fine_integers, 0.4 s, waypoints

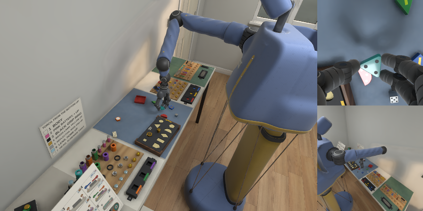R 581 -150 888, 1 0 -100, -59 -81 0, 33, tips 0 -28 177, 15 27 178, -15 27 178. Base. Camera 520 1071 1901, 5 -77 -63, -99 -13 7
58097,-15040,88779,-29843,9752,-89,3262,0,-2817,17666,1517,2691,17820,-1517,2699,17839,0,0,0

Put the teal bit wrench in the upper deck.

58382,-9234,89964,-25462,18270,9,1780,0,-2257,17513,1517,2264,17753,-1517,2259,17746,-1,-3,4
